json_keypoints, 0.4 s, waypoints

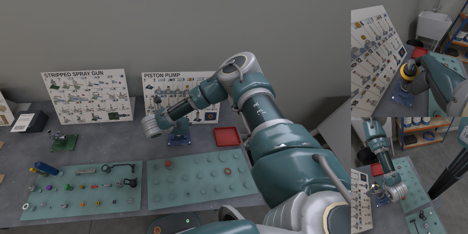R 512 -141 149, 48 -9 -87, -18 -98 0, 37, tips 14 22 124, 24 73 125, 6 74 125, -10 43 56, -22 41 51. Base. Head -15 55. Camera 126 -22 783, 55 -15 -82, -26 -97 0
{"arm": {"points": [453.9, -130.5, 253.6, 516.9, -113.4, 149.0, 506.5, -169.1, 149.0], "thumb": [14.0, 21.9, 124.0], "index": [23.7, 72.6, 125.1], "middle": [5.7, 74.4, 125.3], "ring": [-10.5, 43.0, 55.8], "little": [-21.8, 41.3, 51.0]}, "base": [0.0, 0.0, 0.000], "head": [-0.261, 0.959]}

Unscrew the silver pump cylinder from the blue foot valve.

{"arm": {"points": [452.1, -129.6, 253.9, 515.6, -110.7, 149.4, 504.6, -169.8, 149.3], "thumb": [14.2, 20.5, 124.0], "index": [23.7, 74.9, 125.2], "middle": [6.0, 76.4, 125.5], "ring": [-10.7, 43.4, 55.5], "little": [-21.4, 41.3, 51.0]}, "base": [0.1, 0.0, 0.000], "head": [-0.260, 0.959]}
